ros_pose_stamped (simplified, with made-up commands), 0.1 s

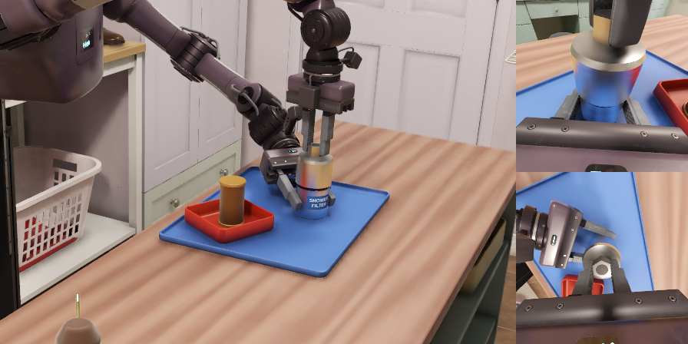R 567 -81 134, 0 -1 -100, 86 -51 0, 24. L 568 -84 32, 48 -79 -39, -85 -52 0, 58. Base. Camera 602 -1488 591, -9 94 -34, 99 11 5
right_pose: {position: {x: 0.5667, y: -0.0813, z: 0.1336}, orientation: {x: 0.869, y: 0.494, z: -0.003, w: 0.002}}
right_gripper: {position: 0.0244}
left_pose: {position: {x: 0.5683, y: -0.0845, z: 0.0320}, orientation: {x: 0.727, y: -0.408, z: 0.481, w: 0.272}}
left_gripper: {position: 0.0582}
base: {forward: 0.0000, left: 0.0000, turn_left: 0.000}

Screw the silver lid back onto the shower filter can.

right_pose: {position: {x: 0.5673, y: -0.0805, z: 0.1326}, orientation: {x: 0.958, y: 0.286, z: 0.001, w: 0.001}}
right_gripper: {position: 0.0000}
left_pose: {position: {x: 0.5679, y: -0.0848, z: 0.0331}, orientation: {x: 0.726, y: -0.408, z: 0.482, w: 0.273}}
left_gripper: {position: 0.0483}
